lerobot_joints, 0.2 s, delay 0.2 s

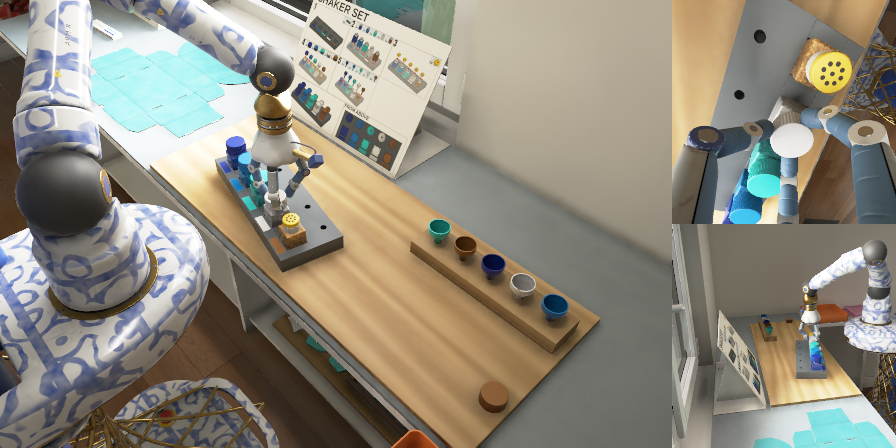R joints -61 53 -72 127 62 58 147, 405 27 102, -6 0 -100, -95 30 6, 36, tips 0 -19 144, 29 9 146, -21 19 146. Torso joints 505. Base. Camera -40 -661 798, 47 55 -69, 75 -66 -2
{"j1.pos": -61.1, "j2.pos": 52.5, "j3.pos": -72.0, "j4.pos": 126.6, "j5.pos": 62.5, "j6.pos": 58.2, "j7.pos": 147.3, "grip.pos": 26, "thumb_x.pos": 0.0, "thumb_y.pos": -19.3, "thumb_z.pos": 144.0, "index_x.pos": 29.5, "index_y.pos": 9.3, "index_z.pos": 146.1, "middle_x.pos": -20.9, "middle_y.pos": 19.0, "middle_z.pos": 146.1, "t1.pos": 505.0, "forward.pos": 0.0, "left.pos": 0.0, "turn_left.pos": 0.0}

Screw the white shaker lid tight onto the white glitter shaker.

{"j1.pos": -63.8, "j2.pos": 49.1, "j3.pos": -77.1, "j4.pos": 129.2, "j5.pos": 61.4, "j6.pos": 56.6, "j7.pos": 143.0, "grip.pos": 33, "thumb_x.pos": 0.0, "thumb_y.pos": -30.4, "thumb_z.pos": 145.0, "index_x.pos": 34.3, "index_y.pos": 14.8, "index_z.pos": 146.1, "middle_x.pos": -27.6, "middle_y.pos": 20.2, "middle_z.pos": 146.1, "t1.pos": 506.2, "forward.pos": 0.0, "left.pos": 0.0, "turn_left.pos": 0.0}
